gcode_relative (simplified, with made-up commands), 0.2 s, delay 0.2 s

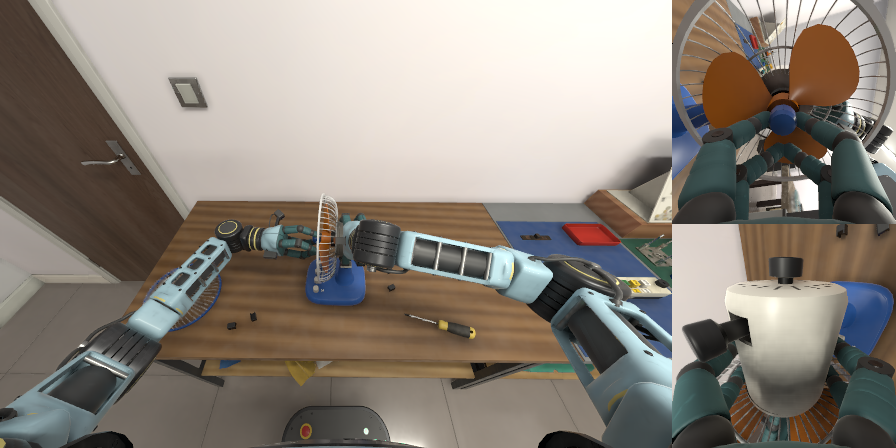R 498 -34 233, 65 13 -75, -76 1 -66, 81, tips 19 -47 131, 19 50 131, -19 50 132, -19 -47 132. L 487 53 225, -10 -99 -2, -24 0 97, 19, tips 19 16 131, 19 -19 132, -19 -5 127, -19 5 127. Base. Head 0 47. Camera 134 2 680, 68 0 -73, 0 -100 0

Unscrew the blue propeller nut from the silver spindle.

T1 G91 G1 X0.0 Y0.0 Z0.0 A0.0 B0.0 C0.0 S66.3
T2 G91 G1 X5.1 Y0.2 Z5.8 A0.8 B25.1 C0.2 S3.6
T2 M100 (index) 0.0 1.1 -1.0
T2 M100 (middle) 0.0 0.5 -1.0
T2 M100 (ring) 0.0 -1.0 -1.0
